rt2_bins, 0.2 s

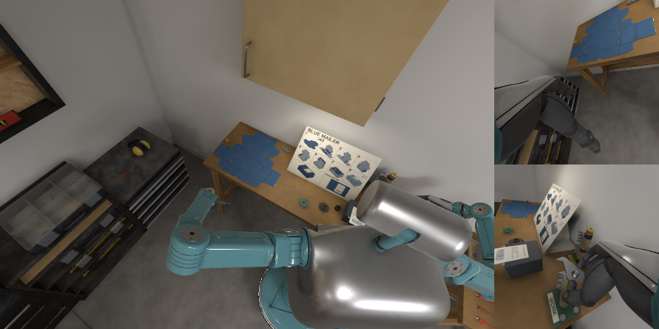R 330 -465 177, -11 44 -89, 97 25 0, 17, tips 18 24 107, 17 67 108, 7 45 62. L 285 525 192, -17 -4 -98, -95 -26 17, 96, tips 15 12 123, 21 -106 124, 4 -106 125. Base. Camera -133 383 1149, 57 -1 -82, 4 -100 4

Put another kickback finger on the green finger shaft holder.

0 128 128 118 128 128 128 250 128 128 128 128 128 128 128 128 128 128 128 128 128 128 128 0 128 128 128 128 128 128 128 128 128 128 128 128
